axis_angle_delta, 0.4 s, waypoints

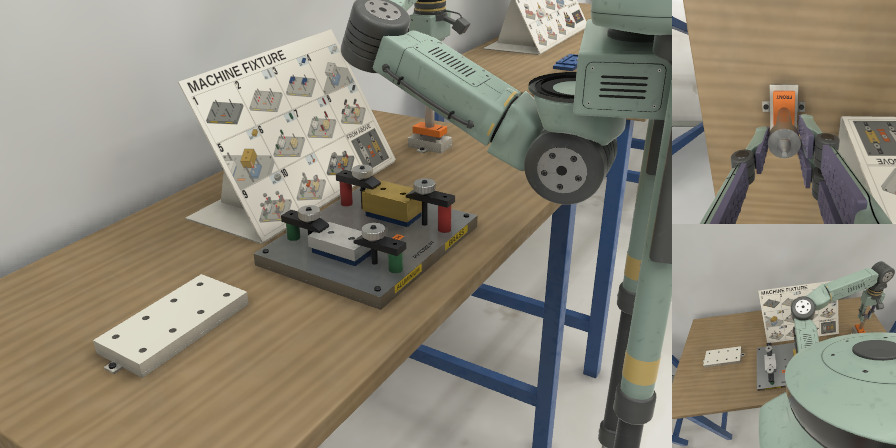R 539 -444 143, 0 0 -100, 29 96 0, 29. Base. Camera 193 1017 581, 33 -83 -45, -94 -34 -6

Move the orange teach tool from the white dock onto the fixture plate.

position: -0.1 3.9 4.3; rotation: -0.78 -0.55 0.30 0.1; gripper: 2.1
base: 0.0 0.0 0.0
